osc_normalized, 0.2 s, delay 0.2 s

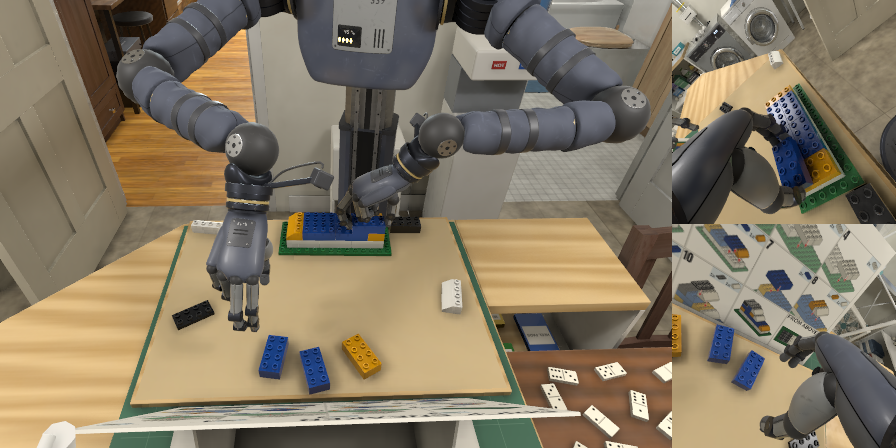R 639 -68 109, 0 0 -100, 100 6 0, 72, tips 15 3 124, 23 90 125, 7 90 125, -10 40 66, -22 39 59. L 382 65 77, 0 -1 -100, -21 98 -1, 57, tips 15 -10 124, 23 -82 125, 6 -82 125, -10 -42 56, -22 -41 51. Base. Camera 1032 123 618, -75 -14 -65, -20 98 2

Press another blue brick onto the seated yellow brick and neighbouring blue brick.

[0.048, 0.046, -0.038, 0.000, 0.000, 0.000, -0.50, 0.000, 0.000, 0.000, 0.000, 0.000, 0.000, 0.000, 0.000, 0.000, 0.000, 0.000, 0.000, 0.000, 0.000, 0.000, -0.001, -0.002, 0.009, 0.000, 0.000, 0.000, 0.10, -0.017, 0.199, 0.059, 0.007, -0.108, 0.017, 0.006, -0.095, 0.027, 0.000, 0.000, 0.000, 0.000, 0.000, 0.000, 0.000, 0.000, 0.000]
